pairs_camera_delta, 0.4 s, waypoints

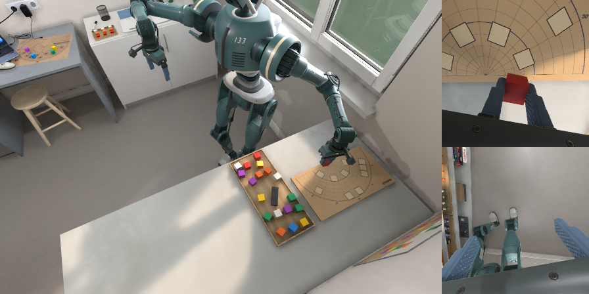R -285 -348 1072, 3 55 83, -71 -57 40, 110. L 495 68 1087, 3 55 83, -98 18 -9, 29. Base. Camera 1050, -3 -55 -83

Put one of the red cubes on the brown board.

R: position x=+0 y=+0 z=+0 | L: position x=+95 y=-15 z=+25 rotation rx=+0.3 ry=+3.5 rz=+4.4 grip=-10 | base forward=+0 left=+0 turn_left=+0.0
